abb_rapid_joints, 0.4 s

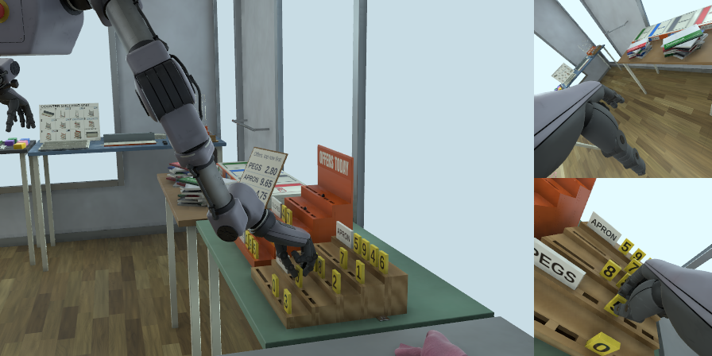R joints -45 35 68 -58 -29 142, 115 -620 78, 9 -17 -98, 47 -86 19, 5, tips 15 37 125, 21 57 126, 5 57 125, -11 40 66, -27 37 60. L joints 24 24 90 24 -77 0, 593 425 346, 0 0 -100, -100 0 0, 96, tips 15 12 123, 26 -105 124, 5 -106 125, -16 -106 122, -40 -102 103. Torso joints 715. Base. Camera -1168 -868 547, 95 24 -19, 24 -97 -2
T_ROB_R: MoveAbsJ [-44.6,35.4,68.3,-57.7,-28.6,142.4], vmax, fine, tool0;
T_ROB_R: g_MoveTo 5.1;
T_ROB_R: Set_thumb [14.7,36.9,125.0];
T_ROB_R: Set_index [21.3,56.6,125.8];
T_ROB_R: Set_middle [5.0,57.3,125.2];
T_ROB_R: Set_ring [-11.3,40.0,65.9];
T_ROB_R: Set_little [-27.0,37.4,59.6];
T_ROB_L: MoveAbsJ [23.7,24.2,89.8,24.3,-76.6,-0.1], vmax, fine, tool0;
T_ROB_L: g_MoveTo 96.0;
T_ROB_L: Set_thumb [15.0,12.0,123.1];
T_ROB_L: Set_index [25.9,-105.4,124.4];
T_ROB_L: Set_middle [5.0,-106.2,125.3];
T_ROB_L: Set_ring [-16.1,-106.3,121.7];
T_ROB_L: Set_little [-39.7,-102.0,103.2];
Set_torso [715.2];
Set_base [0.0,0.0,0.0];

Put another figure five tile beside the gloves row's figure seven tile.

T_ROB_R: MoveAbsJ [-47.7,37.4,73.7,-52.2,-31.1,138.9], vmax, fine, tool0;
T_ROB_R: g_MoveTo 0.0;
T_ROB_R: Set_thumb [20.6,75.2,104.0];
T_ROB_R: Set_index [19.7,37.0,116.5];
T_ROB_R: Set_middle [5.0,40.2,115.6];
T_ROB_R: Set_ring [-11.3,40.0,62.9];
T_ROB_R: Set_little [-27.0,37.4,56.6];
Set_base [0.2,0.1,0.0];
